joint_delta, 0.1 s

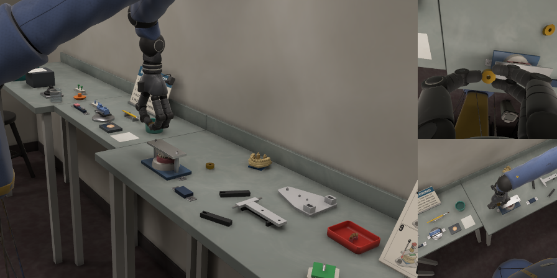R joints 124 18 -120 121 -58 18 -89, 618 -5 929, 1 0 -100, 13 -99 0, 17, tips 0 -21 157, 15 18 160, -15 19 159. Torso joints 588. Camera -23 -1301 1413, 52 78 -34, 84 -54 4

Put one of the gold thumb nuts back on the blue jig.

R517504479510517505259486t500505498i500495498m500495498 T499
